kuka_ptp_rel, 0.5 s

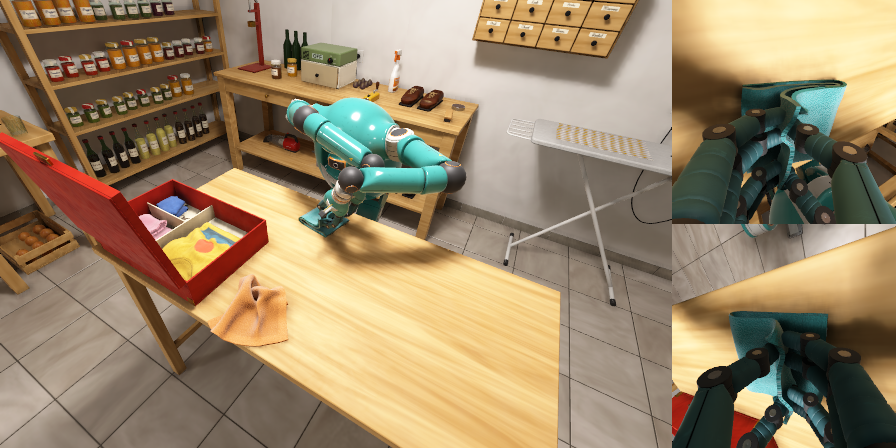R joints 149 -1 -99 56 122 -102 2, 404 150 46, -1 -44 -90, 20 88 -43, 0, tips 0 -11 145, 12 5 147, -12 7 146. L joints 112 77 -71 107 -60 76 -46, 476 138 47, -16 -42 -90, -12 -89 44, 0, tips 0 8 145, 12 -6 145, -12 -5 146. Torso joints 326. Base. Camera 1203 565 714, -69 -36 -63, -50 86 5

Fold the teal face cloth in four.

R: PTP_REL {A1 -0.14, A2 -1.05, A3 -0.15, A4 -1.65, A5 -0.19, A6 -0.59, A7 -0.27}
R: SET_thumb({thumb_x 0.0, thumb_y -3.8, thumb_z 2.7})
R: SET_index({index_x 0.0, index_y 3.9, index_z 2.1})
R: SET_middle({middle_x 0.0, middle_y 2.8, middle_z 2.4})
L: PTP_REL {A1 -0.35, A2 0.22, A3 -0.03, A4 -0.13, A5 -0.06, A6 -0.05, A7 -0.50}
L: SET_thumb({thumb_x 0.0, thumb_y 3.5, thumb_z 2.0})
L: SET_index({index_x 0.0, index_y -3.7, index_z 1.0})
L: SET_middle({middle_x 0.0, middle_y -3.1, middle_z 1.3})
